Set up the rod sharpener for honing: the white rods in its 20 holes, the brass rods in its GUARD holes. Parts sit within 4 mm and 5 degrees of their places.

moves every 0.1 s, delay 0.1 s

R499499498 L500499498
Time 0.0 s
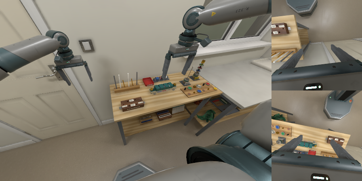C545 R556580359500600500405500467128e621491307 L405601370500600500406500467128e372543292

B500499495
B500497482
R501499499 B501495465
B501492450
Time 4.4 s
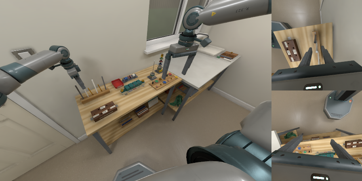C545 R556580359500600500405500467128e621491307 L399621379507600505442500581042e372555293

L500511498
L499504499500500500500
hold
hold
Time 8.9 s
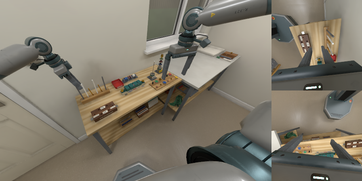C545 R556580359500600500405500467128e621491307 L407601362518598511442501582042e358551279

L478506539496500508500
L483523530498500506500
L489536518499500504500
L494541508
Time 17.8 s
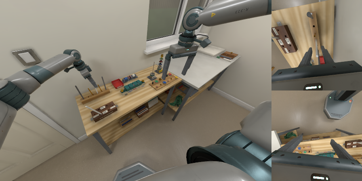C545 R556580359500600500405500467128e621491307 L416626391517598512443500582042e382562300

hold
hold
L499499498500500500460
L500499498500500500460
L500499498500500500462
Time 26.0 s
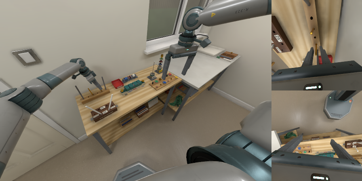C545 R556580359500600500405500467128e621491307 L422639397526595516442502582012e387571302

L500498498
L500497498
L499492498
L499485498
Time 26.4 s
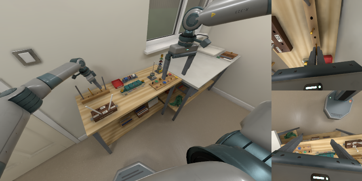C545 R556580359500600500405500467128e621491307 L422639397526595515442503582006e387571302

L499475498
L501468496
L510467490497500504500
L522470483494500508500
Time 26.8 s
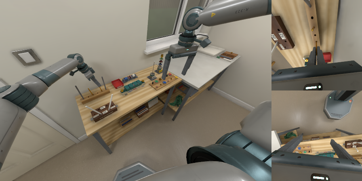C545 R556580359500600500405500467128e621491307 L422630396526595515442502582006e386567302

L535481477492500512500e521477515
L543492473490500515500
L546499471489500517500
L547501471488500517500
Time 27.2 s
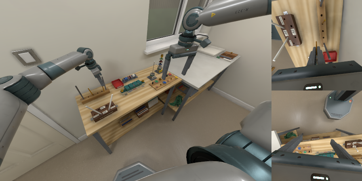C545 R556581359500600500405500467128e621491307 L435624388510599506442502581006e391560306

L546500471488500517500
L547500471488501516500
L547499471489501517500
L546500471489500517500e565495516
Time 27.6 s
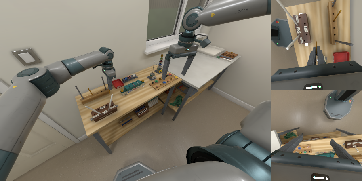C545 R556581359500600500405500467128e620491307 L452625378489599491442501581006e408556313

L540503471490500516500
L532508473491500513500e552500508
L516512478494500508500e531501505
L502514485e509502501
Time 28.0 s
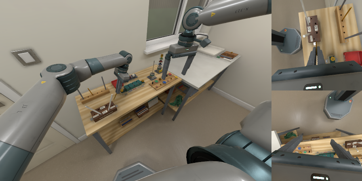C545 R556580359500600500405500467128e620491307 L466627368470593479442500581006e428555318

L494511491
L494508495
L497503497500500500500
hold
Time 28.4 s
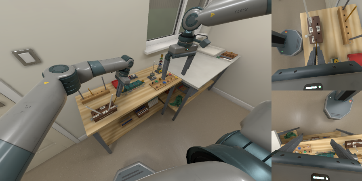C545 R556581359500600500405500467128e620491307 L465631366469592478442500581006e429556318

hold
hold
hold
hold
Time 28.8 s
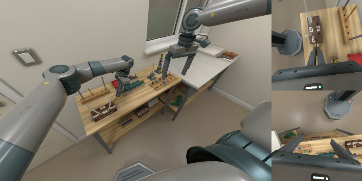C545 R556581359500600500405500467128e620491307 L465631366469592478442500581006e429556318

hold
hold
L496506496
L492512493
L491514492
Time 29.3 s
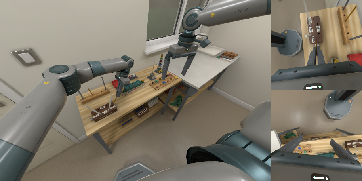C545 R556581359500600500405500467128e620491307 L465632366469592478442500581006e429556318

L492512493
L493512493
L491513493
L490514492
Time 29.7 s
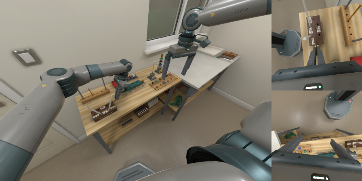C545 R556581359500600500405500467128e620491307 L462637363468592478442500581006e425559318

L491514493
L492511494
L495507495
hold
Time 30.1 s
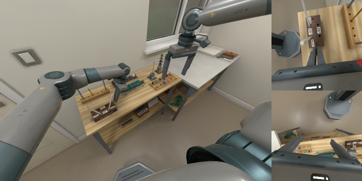C545 R556581359500600500405500467128e620491307 L459642361469592478442500581006e421562317

hold
L499501498500500500536
hold
L499500498
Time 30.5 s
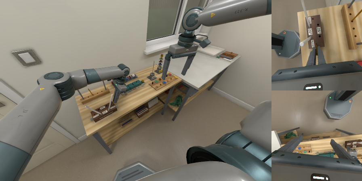C545 R556581359500600500405500467128e620491307 L458643361468592478442500581023e420563317

hold
L500496499
L502488501
L505477503
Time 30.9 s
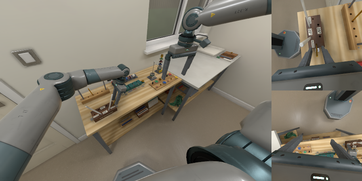C545 R556581359500600500405500467128e620491307 L458643361469592478442500581042e420563316

L509462506e514477504
L509452509501500499500
L494453513503500496500
L475463516506500492500
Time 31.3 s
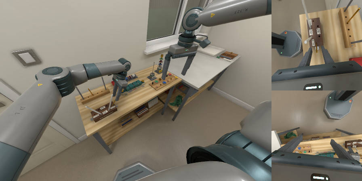C545 R556581359500600500405500467128e620491307 L461632363469592478442500581042e423556317

L455478517508500489500
L445490517509500487500
L441497517510500487500e439500478
L442498517510500487500
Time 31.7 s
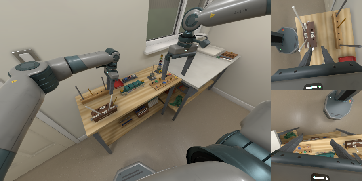C545 R556581359500600500405500467128e620491307 L448623370480597486442500581042e407550313

L443498517510501487500
L443497517510501487500
L441498517510500487500
L441499517510500487500
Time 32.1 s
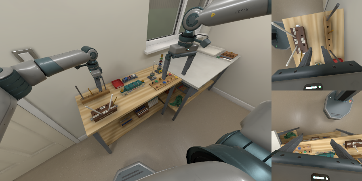C545 R556581359500600500405500467128e621491307 L427622377497600498443500582042e386552304

L447505515510500488500e468513478
L456514513508500490500
L472526508505500494500
L487535503
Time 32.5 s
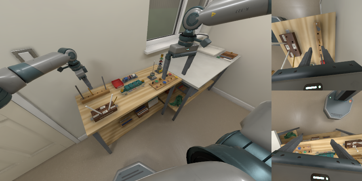C545 R556580359500600500405500467128e621491307 L408623383512599510442499582042e374556295

L497536500
L500531499
L500520499501500500500
L500512498
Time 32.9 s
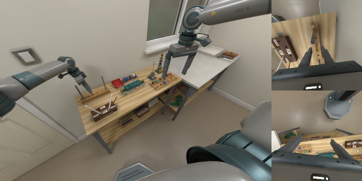C545 R556580359500600500405500467128e621491307 L405635384514598511442499582042e373563294

hold
hold
hold
L500499499500500500460
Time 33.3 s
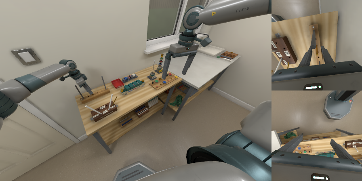C545 R556580359500600500405500467128e621491307 L405639384515598512442499582042e373565293

L500499499500500500460
L500499499500500500465
hold
L500498498
L500492498
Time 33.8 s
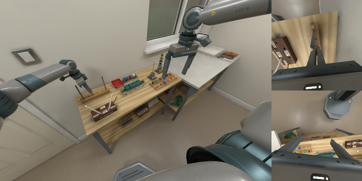C545 R556580359500600500405500467128e621491307 L405639384515598512442499582006e373565293

L499485498
L499475498
L499468496e498483499
L500466484502500497500e483484485
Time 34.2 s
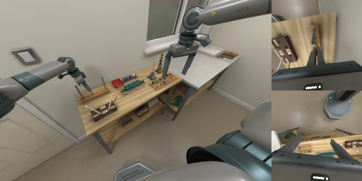C545 R556580359500600500405500467128e621491307 L405633384514598512442499582006e372563293

L501469470504500494500e469490471
L502480455506500490500e456500454
L503490446507500488500
L504497442508500486500
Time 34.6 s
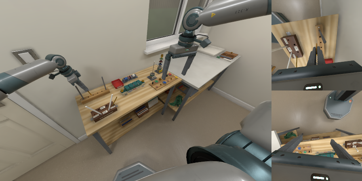C545 R556581359500600500405500467128e621491307 L405624373521596518442498582006e362559283

L505499441508500486500
L505499441508500486500
L506498441508500486500
L506498441508501486500e473511429
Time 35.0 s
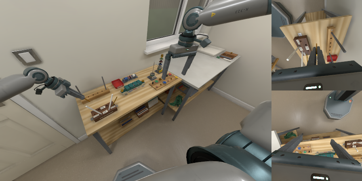C545 R556580359500600500405500467128e621491307 L407624352536589528441498581006e347565260

L506499442508501487500e478507430
L507502447507501488500
L509507455506500489500
L511512473504500492500
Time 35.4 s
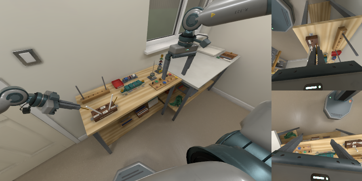C545 R556580359500600500405500467128e621491308 L409624333549579536442499581006e338568235

L511515490
L509513500
L506509502
hold
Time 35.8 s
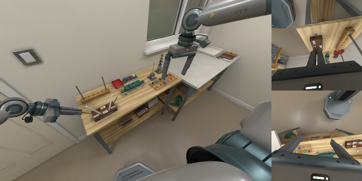C545 R556581359500600500405500467128e621491308 L413629329554575538442501581006e337571228

L501500500501500500500
hold
L500499499
hold
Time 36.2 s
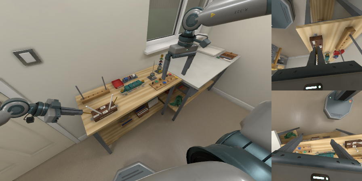C545 R556580359500600500405500467128e621491308 L413630329554575538442500581006e337572228

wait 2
L504506502
L508513504
L510516505
L509515505
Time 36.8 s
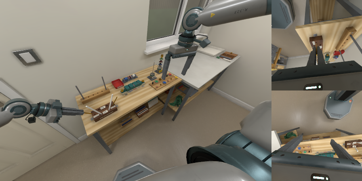C545 R556580359500600500405500467128e621491308 L414632330554575538442500581006e338573229

L508513505
L509513505
L510514505
L510515506
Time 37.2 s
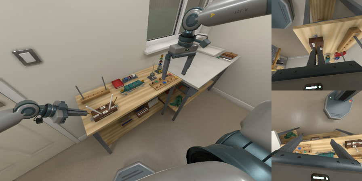C545 R556581359500600500405500467128e621491308 L417637332554575538442500581006e339576233

L508512505
L505507503
L503504501
hold
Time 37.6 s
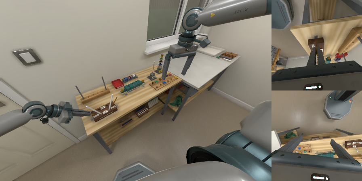C545 R556581359500600500405500467128e621491308 L420642334553576538442500581006e340579236

hold
L502503500501501500536
Le500499502
hold
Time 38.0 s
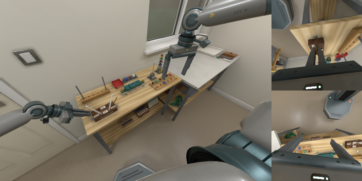C545 R556581359500600500405500467128e621491308 L420642334553576538442500582026e340579236

hold
L500496498
L497490496
L493482494
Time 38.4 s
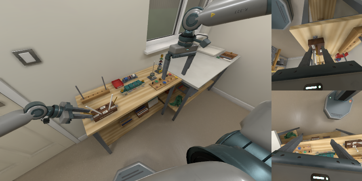C545 R556580359500600500405500467128e621491308 L420642334554575538442499582042e340578236

L487470490
L483461487
L480453485
L480451484
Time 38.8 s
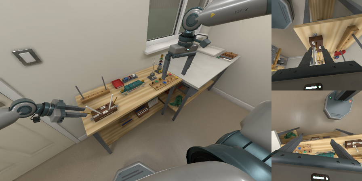C545 R556580359500600500405500467128e621491308 L415631330553575539442499582042e338574231

L480453484
L483458485
L486466489
L490475492
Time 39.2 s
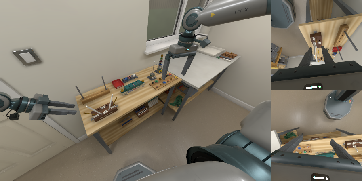C545 R556580359500600500405500467128e621491308 L408615325553575539442499582042e336566223

L494485495
L497491497
hold
hold
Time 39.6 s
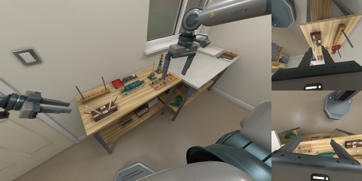C545 R556580359500600500405500467128e621491308 L406610324554575538442499582042e335564220

hold
hold
hold
hold
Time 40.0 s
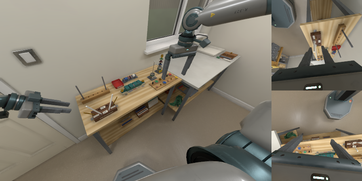C545 R556580359500600500405500467128e621491308 L406610324554575538442499582042e335564220

L501500499
hold
hold
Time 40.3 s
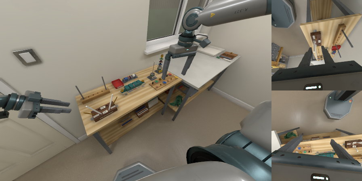C545 R556580359500600500405500467128e621491308 L406610324554575538442499582042e335564220

hold
hold
hold
hold
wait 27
done
